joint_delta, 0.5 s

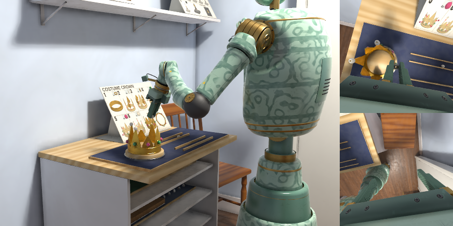R joints 49 86 -24 115 149 -140 82, 351 -448 370, 0 0 -100, 0 -100 0, 110. L joints 28 36 -27 117 70 -118 -104, 481 249 175, 42 -1 -91, -1 -100 0, 14. Torso joints 372. Base. Camera -399 1486 438, 53 -83 -17, -84 -54 0

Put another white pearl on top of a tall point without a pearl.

L483497492487458540479486
